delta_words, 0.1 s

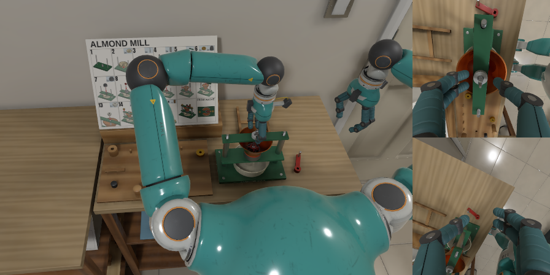R 442 667 628, 0 100 0, 53 1 -85, 42, tips 0 -30 145, 12 29 147, -12 29 147. L 169 709 612, 1 100 1, 9 1 -100, 42, tips 0 30 145, 12 -29 146, -12 -30 146. Base. Camera 890, 2 77 64, 100 -2 0

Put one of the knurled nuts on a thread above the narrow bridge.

R right 0t500500500i500500500m500500500 L left 6 up 28 away 1 open 1t500501499i500500500m500500500 B500500500
